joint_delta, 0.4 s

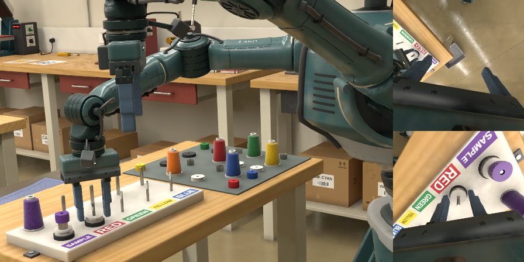R joints 92 16 -107 65 -81 76 -64, 563 -91 44, 0 0 -100, 93 37 0, 42. L joints 128 31 -111 95 -58 89 -123, 448 130 280, 0 0 -100, 0 100 0, 110. Torso joints 411. Base. Camera 339 1143 479, 1 -98 -22, -100 0 -5

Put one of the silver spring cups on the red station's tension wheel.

R563597514631510538528497 L500499500499500500500500 B500500500
